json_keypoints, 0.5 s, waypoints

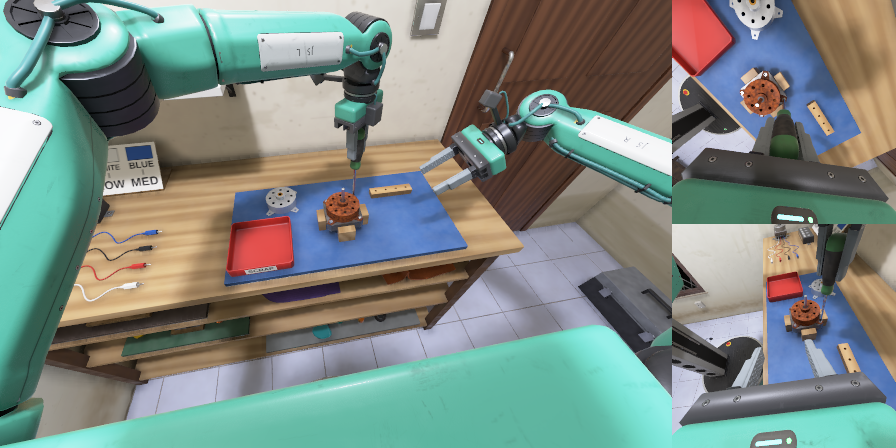R 506 -295 202, 0 82 -58, 100 0 1, 60. L 613 -149 219, 0 0 -100, 70 -72 0, 29. Base. Head -10 50. Camera 130 -16 548, 63 -11 -77, -17 -98 0
{"right": {"points": [506.0, -392.4, 271.7, 465.9, -294.6, 202.1, 546.3, -294.4, 202.5]}, "left": {"points": [613.5, -149.1, 339.0, 630.2, -166.7, 219.0, 596.3, -131.7, 219.0]}, "base": [0.0, 0.0, 0.000], "head": [-0.175, 0.871]}

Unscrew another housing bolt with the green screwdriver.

{"right": {"points": [506.1, -392.4, 271.6, 466.1, -294.6, 202.0, 546.4, -294.4, 202.4]}, "left": {"points": [612.9, -148.9, 354.6, 621.9, -155.6, 234.7, 606.4, -143.0, 234.5]}}
